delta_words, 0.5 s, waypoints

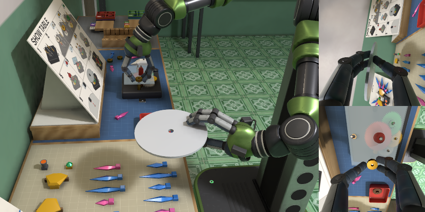R -62 544 996, 0 100 1, 97 0 23, 21, tips 0 -20 145, 12 18 146, -12 18 146. L 89 448 603, -91 -17 37, -16 98 7, 0, tips 0 9 144, 12 -7 146, -12 -6 146. Base. Camera 625, 1 56 83, 100 -2 0

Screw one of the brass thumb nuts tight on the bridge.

R right 1 down 1 cw 31 close 20t500517493i500486495m500488496 L right 0 tipaway 0t500475486i500527484m500523487 B500500500
